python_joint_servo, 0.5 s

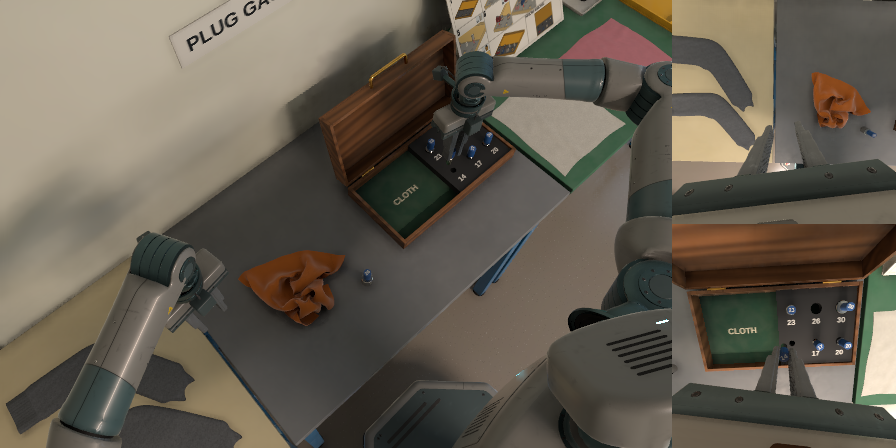R joints 80 67 -84 107 -94 88 -126, 548 -426 124, -1 1 -100, -23 -97 -1, 17. L joints 94 45 -84 107 -85 98 -109, 580 234 241, 0 -1 -100, 14 -99 0, 40. Torso joints 713. Base. Camera 200 233 1176, 34 -28 -90, -68 -73 -3
right.servo_j([1.400, 1.162, -1.464, 1.868, -1.644, 1.540, -2.201])
right.gripper.move(0.017)
left.servo_j([1.636, 0.782, -1.459, 1.873, -1.476, 1.702, -1.901])
left.gripper.move(0.040)
torso.move(0.713)
base.move(0.000, 0.000, 0.000)

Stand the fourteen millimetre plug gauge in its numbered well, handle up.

right.servo_j([1.331, 1.192, -1.484, 1.851, -1.691, 1.467, -2.271])
right.gripper.move(0.009)
